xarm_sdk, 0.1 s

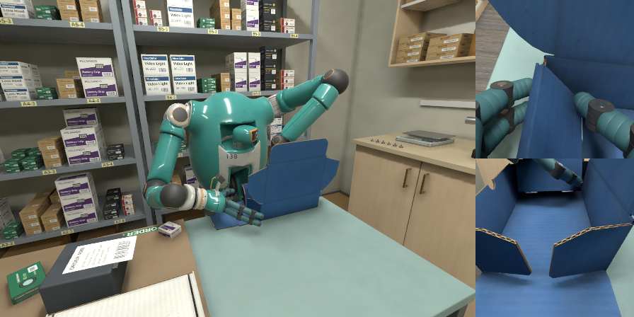R 441 -97 36, -2 94 -33, 100 3 1, 126, tips 0 -102 126, 12 102 129, -12 102 129. L 475 119 39, 80 4 -59, 5 -100 1, 32, tips 0 25 145, 12 -24 147, -12 -24 146. Base. Camera 1036 -342 392, -90 33 -30, 35 94 -3
right.set_servo_cartesian([440.6, -97.1, 36.3, 178.5, -70.7, 93.1])
right.set_gripper_position(850)
right.move_thumb(0.0, -101.5, 125.8)
right.move_index(11.5, 101.9, 128.8)
right.move_middle(-11.5, 102.1, 128.7)
left.set_servo_cartesian([474.8, 118.8, 39.4, 179.5, -53.6, 3.4])
left.set_gripper_position(214)
left.move_thumb(0.0, 24.9, 145.3)
left.move_index(11.5, -23.9, 146.7)
left.move_middle(-11.5, -24.0, 146.5)
base.move(0.0, 0.0, 0.0)

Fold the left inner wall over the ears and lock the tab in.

right.set_servo_cartesian([439.9, -95.1, 35.9, 178.5, -70.7, 93.1])
right.move_thumb(0.0, -102.1, 125.2)
right.move_index(11.5, 102.5, 128.3)
right.move_middle(-11.5, 102.4, 128.4)
left.set_servo_cartesian([474.7, 118.7, 39.3, 179.5, -53.6, 3.4])
left.set_gripper_position(195)
left.move_thumb(0.0, 23.1, 144.8)
left.move_index(11.5, -23.0, 146.4)
left.move_middle(-11.5, -22.4, 146.7)
base.move(0.0, 0.1, 0.0)
